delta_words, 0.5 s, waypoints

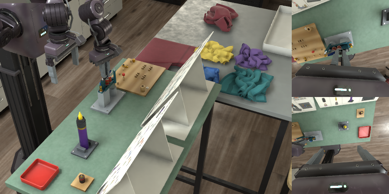R -269 719 1018, 0 100 0, -44 0 -90, 110. L -165 890 1237, 1 100 1, -72 1 -69, 10. Base. Camera 1047, 0 63 77, 100 0 0

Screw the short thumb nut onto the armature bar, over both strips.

R right 1 near 1 L near 1 tipaway 0 close 5 B500500500
